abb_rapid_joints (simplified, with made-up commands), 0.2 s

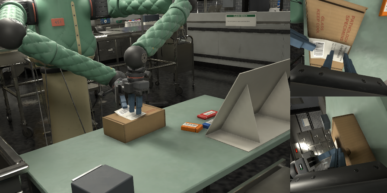R joints 85 10 -122 106 14 -100 37, 752 83 93, 92 -20 -34, -33 7 -94, 0. L joints 92 32 -113 92 92 -62 -13, 834 96 100, 3 -10 -99, 95 31 0, 30. Torso joints 765. Base. Camera 1934 -336 504, -88 38 -28, 42 91 -6
T_ROB_R: MoveAbsJ [85.1,9.6,-122.4,106.2,13.7,-100.1,37.0], v10, fine, tool0;
T_ROB_R: g_MoveTo 0.2;
T_ROB_L: MoveAbsJ [92.2,31.6,-112.7,91.9,92.1,-62.5,-12.7], v10, fine, tool0;
T_ROB_L: g_MoveTo 30.5;
Set_torso [765.0];
Set_base [0.0,0.0,0.0];

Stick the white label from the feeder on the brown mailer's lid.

T_ROB_R: MoveAbsJ [85.1,9.7,-122.4,106.2,13.7,-100.0,37.1], v10, fine, tool0;
T_ROB_R: g_MoveTo 0.0;
T_ROB_L: MoveAbsJ [91.3,31.3,-112.8,91.4,91.3,-61.9,-12.6], v60, fine, tool0;
